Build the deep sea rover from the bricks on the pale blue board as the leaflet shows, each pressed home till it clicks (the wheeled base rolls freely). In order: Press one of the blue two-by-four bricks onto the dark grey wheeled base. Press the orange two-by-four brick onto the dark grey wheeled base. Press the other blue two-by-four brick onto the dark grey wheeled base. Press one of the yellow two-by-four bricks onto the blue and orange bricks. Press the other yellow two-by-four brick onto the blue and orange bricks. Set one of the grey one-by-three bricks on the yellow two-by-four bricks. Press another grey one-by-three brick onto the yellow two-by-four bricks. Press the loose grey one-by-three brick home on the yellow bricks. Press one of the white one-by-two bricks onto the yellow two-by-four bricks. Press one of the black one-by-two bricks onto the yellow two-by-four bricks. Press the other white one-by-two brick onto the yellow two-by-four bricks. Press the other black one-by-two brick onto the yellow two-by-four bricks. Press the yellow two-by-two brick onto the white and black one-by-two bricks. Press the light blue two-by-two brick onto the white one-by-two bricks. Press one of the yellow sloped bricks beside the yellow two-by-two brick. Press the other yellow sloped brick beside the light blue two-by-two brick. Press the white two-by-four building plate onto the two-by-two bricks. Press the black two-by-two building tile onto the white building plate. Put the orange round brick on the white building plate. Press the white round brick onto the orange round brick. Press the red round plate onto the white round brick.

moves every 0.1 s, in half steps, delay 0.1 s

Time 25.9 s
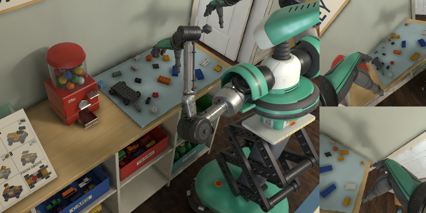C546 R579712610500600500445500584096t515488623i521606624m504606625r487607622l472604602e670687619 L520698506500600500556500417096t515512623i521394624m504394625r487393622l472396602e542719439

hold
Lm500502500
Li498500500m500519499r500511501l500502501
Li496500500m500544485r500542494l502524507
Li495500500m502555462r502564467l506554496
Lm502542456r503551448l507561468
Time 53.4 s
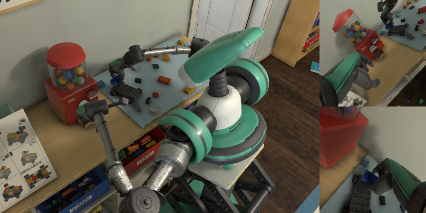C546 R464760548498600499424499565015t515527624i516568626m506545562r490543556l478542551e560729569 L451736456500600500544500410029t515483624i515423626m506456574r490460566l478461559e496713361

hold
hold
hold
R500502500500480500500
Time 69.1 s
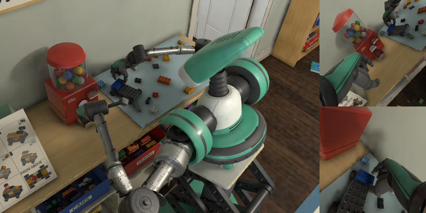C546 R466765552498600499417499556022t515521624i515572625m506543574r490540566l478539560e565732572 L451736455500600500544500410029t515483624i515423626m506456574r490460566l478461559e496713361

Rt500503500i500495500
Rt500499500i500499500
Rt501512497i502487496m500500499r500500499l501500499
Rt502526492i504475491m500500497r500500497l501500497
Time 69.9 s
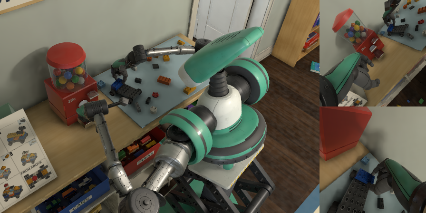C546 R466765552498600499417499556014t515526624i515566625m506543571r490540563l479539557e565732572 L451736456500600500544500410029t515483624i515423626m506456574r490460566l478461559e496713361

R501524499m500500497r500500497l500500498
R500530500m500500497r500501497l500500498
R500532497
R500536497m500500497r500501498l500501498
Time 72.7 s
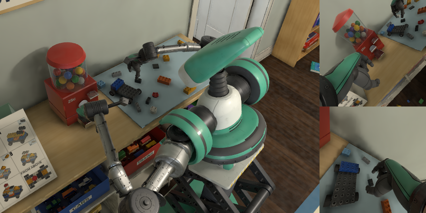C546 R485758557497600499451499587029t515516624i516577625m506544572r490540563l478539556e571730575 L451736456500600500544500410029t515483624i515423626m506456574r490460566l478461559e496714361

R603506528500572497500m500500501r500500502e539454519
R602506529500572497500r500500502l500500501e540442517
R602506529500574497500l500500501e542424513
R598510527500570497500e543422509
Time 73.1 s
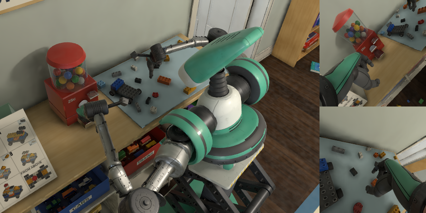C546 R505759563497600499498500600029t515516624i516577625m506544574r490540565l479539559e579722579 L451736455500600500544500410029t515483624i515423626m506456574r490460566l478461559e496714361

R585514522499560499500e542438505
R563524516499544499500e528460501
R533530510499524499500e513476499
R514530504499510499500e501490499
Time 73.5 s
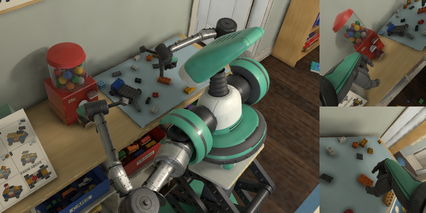C546 R520763567497600500535501594029t515516624i516577625m506544574r490540566l479539559e588709581 L451736455500600500544500410029t515483624i515423626m506456574r490460566l478461559e496713361

Re499496499
hold
hold
hold
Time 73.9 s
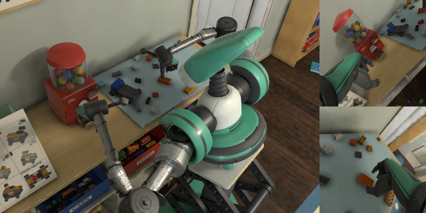C546 R521766567497600499537502593029t515516624i516577625m506544574r490540566l479539559e588708580 L451736455500600500545500410029t515483624i515423626m506456574r490460566l478461559e496713361

R500516500e496496498
R500532500501500499500t500502500i500498500e492488497
R500538500t500504500i500496500e486482494
R500532500e490484495
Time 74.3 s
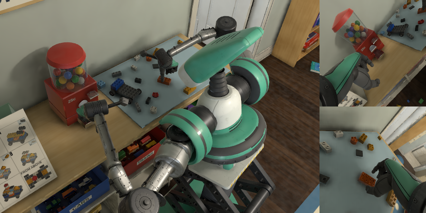C546 R521771567498600500537501593027t515518624i516575625m506544574r490540566l479539559e587706580 L451736456500600500544500410029t515483624i515423626m506456574r490460566l478461559e496714361

R500520500t500504500i500496500e496494498
Ri500496500e500498500
Rt500503500
Rt500503500i500496500
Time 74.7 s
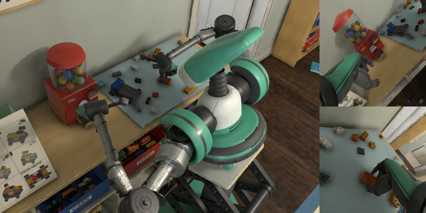C546 R521774567498600500537501593021t515521624i516571625m506544574r490540566l479539559e586705579 L451736456500600500544500410029t515483624i515423626m506456574r490460566l478461559e496714361

Ri499496500
R500496500t500503500i499496500
R500482500i500496500e502478496
R497464497500498500500e500464492
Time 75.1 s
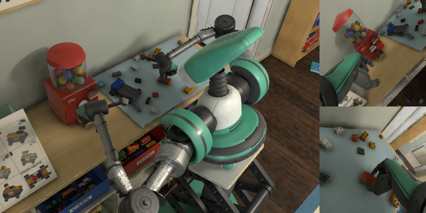C546 R521773567498600500537501593018t515523624i515568625m506544574r490540566l479539559e586705579 L451737456500600500544500410029t515483624i515423626m506456574r490460566l478461559e496713361

R479454489500482500500t500508499i501491498m500500498r500500498l500501498e495460488
R459456478499464499500t501515497i502485496m500500497r500500497l501500497e486470488
R436468469500446500500t501516496i502484495m500500497l501500497e475480487
R421482461500436500500t501518496i502483495m500500497r500500497l501501497e471486489
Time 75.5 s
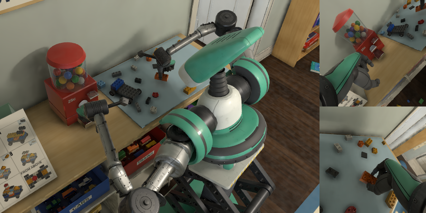C546 R515765564498600499521501598016t515524624i515566625m506544572r490540564l479539557e585698577 L451736455500600500545500410029t515483624i515423626m506456574r490460566l478461559e496713361

R414490456500428500500m500500497r500500497l501501497e468492489
R413490455500426500500i503483495m500500497
R416490455500426500500m500500497r500501497l500500498
R416492455499426501500
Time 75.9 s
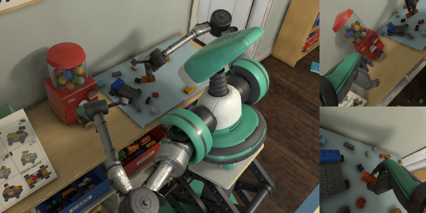C546 R498762555499600500472500596015t515525624i515566625m506544568r490540560l479540554e578696575 L451736455500600500544500410029t515483624i515423626m506456574r490460566l478461559e496713361

R414492456499426501500m500500497r500501497l500500498
R414492456499428501500
R421492461500434503500m500500497r500501498l500501499
R432494467500444503500
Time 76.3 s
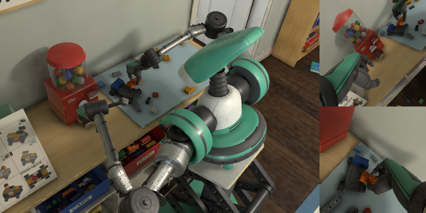C546 R481760546500600499429500570015t515525624i516566625m506544565r490541557l479540552e573698573 L451737456500600500544500410029t515483624i515423626m506456574r490460566l478461559e496713361

R456508478499462501500
R478522488499480501500t502517495m500501499r500501499l500501499
R493520495499492501500
hold
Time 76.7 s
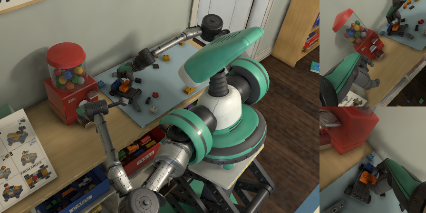C546 R473763542499600499414499551015t515525624i516566625m506545563r490542556l478541551e569701572 L451737456500600500544500410029t515483624i515423626m506456574r490460566l478461559e496713361

hold
hold
R500502500
R500504497500502500500
R500506497e497494497
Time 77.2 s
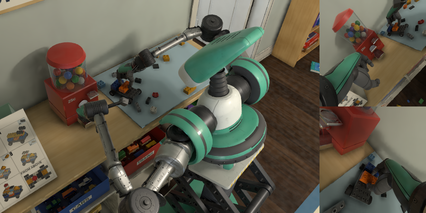C546 R473763542499600499414499551016t515525624i516566625m506545563r490542556l478542551e569702572 L451736456500600500544500410029t515483624i515423626m506456574r490460566l478461559e496713361

R500506500
R500504503
R500504503
R500506503
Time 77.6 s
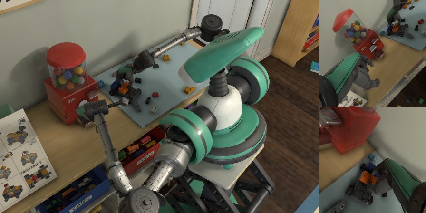C546 R473764542499600499414499552016t515525624i516566625m506545563r490542556l478542551e568701572 L451736455500600500544500410029t515483624i515423626m506456574r490460566l478461559e496713361

R501508501
R503512500
R501514499
R501514499
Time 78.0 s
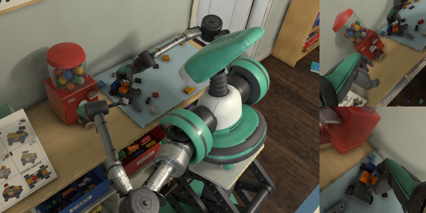C546 R473764542498600499414499552015t515525624i516566625m506545563r490542556l478542551e568701572 L451736455500600500544500410029t515483624i515423626m506456574r490460566l478461559e496713361

hold
hold
hold
R503520500t503526492i504474490m500500501
R503526500t505535487i506466484
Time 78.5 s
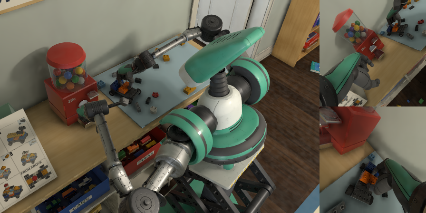C546 R473764542498600500414498552015t515525624i516566625m506545563r490542556l478542551e568702572 L451736455500600500544500410029t515483624i515423626m506456574r490460566l478461559e496713361

R501532499t505535486i506465484
R501536499t504535486m500500499
R503538500
R503536500
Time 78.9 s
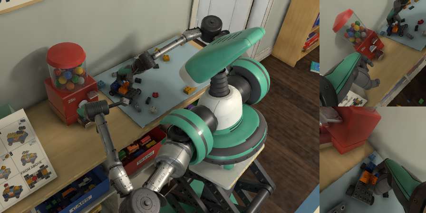C546 R473766542497600500414498552015t515526624i515565625m506545563r490542556l478542551e568703572 L452736455500600501544501410029t515483624i515423626m506456574r490460566l478461559e496713361

hold
R503532500
hold
hold
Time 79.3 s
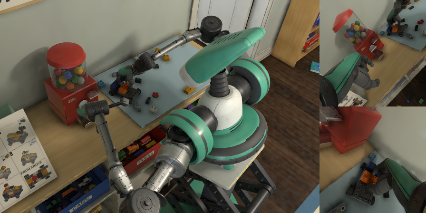C546 R473766542497600500414498552014t514526624i515565625m507545562r490542556l478542551e568703572 L452736455500600501544501410029t515483624i515423626m506456574r490460566l478461559e496713361

hold
R503516500
R503504500t503527491i505473490
R501500501t501510498i502491498
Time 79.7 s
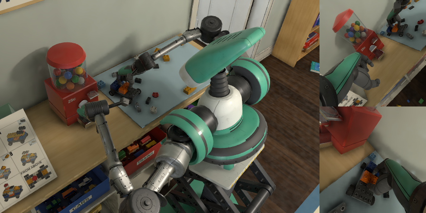C546 R473766542498600500414498552015t515526624i515565625m507545562r490542556l478542551e568703572 L452736455500600501544501410029t515483624i515423626m506456574r490460566l478461559e496713361

R500500500t499500500i499500500
R500500497t498499500i498501500
R500498497t499499499i499502499
Rt499499499i499502499
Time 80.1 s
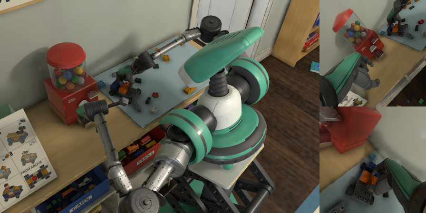C546 R473766542499600499414499552018t515523624i516567625m506545562r490542556l478542551e568703572 L451736455500600500544500410029t515483624i515423626m506456574r490460566l478461559e496713361

R500494500t499497500i499503500
R500476500t500498500e503484497
R506458503500498500500t500496500i500506500m500499502r500499502l500499501e514476501
R538458515500492500500t500495500i500507500m500499506r500499504l500499504e547480516
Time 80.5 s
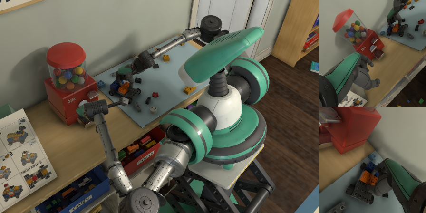C546 R473764542499600499414499552021t514521624i515570625m506545562r490542556l478542551e568702572 L451736456500600500544500410029t515483624i515423626m506456574r490460566l478461559e496713361

R572468529500484500500t500496501m500500507l500499503e583494532
R601484543500478500500m500500506r500499506l501499505e621504541
R618498550499474499500m500500506l500500503e641516536
R625506551499472499500t501500500r500499505l500500503e652528524
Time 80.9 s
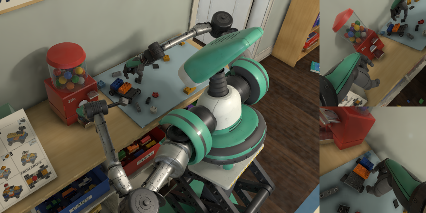C546 R485757547498600500410498543029t514517624i515577625m506544569r490541561l478540555e583699577 L451736455500600501544500410029t515483624i515423626m506456574r490460566l478461559e496714361

R625508551499470499500m500500503r500500502l500500502e657536509
R624506550500470497500r500500502l501499503
R624504550500472497500
R624506550499472499500
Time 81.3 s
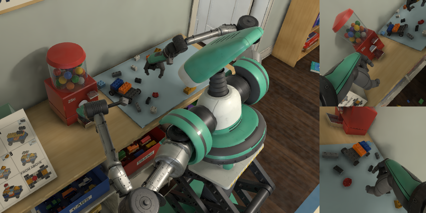C546 R513758559498600500403498522029t515517624i515577625m506544574r490540565l479539559e623709579 L451736456500600501544500410029t515483624i515423626m506456574r490460566l478461559e496714361

R625506551499470499500
R625506551499470499500
R625506551499470499500
R624504550500470497500
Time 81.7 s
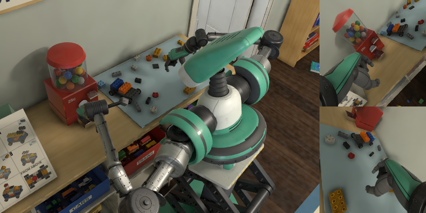C546 R535759569498600501400498505029t515517624i515577625m506544574r490540566l479539560e644718569 L451736456500600501544500410029t515483624i515423626m506456574r490460566l478461559e496714361

R622504551500470497500e569550424
R611508548499474499500
R594514541499478499500
R562526527499484499500
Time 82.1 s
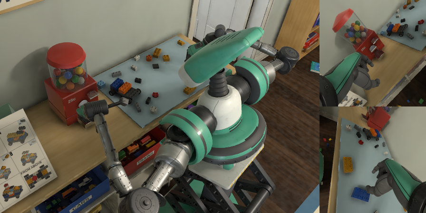C546 R559760579497600501401497486029t515517624i515577625m506544574r490540566l479539560e659728554 L451736455500600501544500410029t515483624i515423626m506456574r490460566l478461559e496714361

R532534514
R510526505
R503512503500500497500
hold
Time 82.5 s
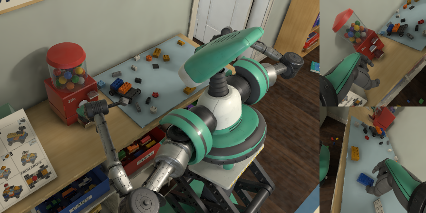C546 R567766583498600501402498479029t515517624i515577625m506544574r490540566l479539560e663730549 L451736456500600500544500410029t515483624i515423626m506456574r490460566l478461559e496714361

hold
R499514499
R499530499t500503500i500498500
R499536499t500505500i500495500
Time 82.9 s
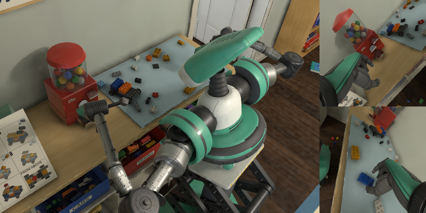C546 R567768583499600501402499479029t515517624i515577625m506544574r490540566l479539560e663730550 L451736455500600500544500410029t515483624i515423626m506456574r490460566l478461559e496714361

R500532500e502508496
R500520500t500504500i500496500
Rt500504500i500496500
Ri500496500
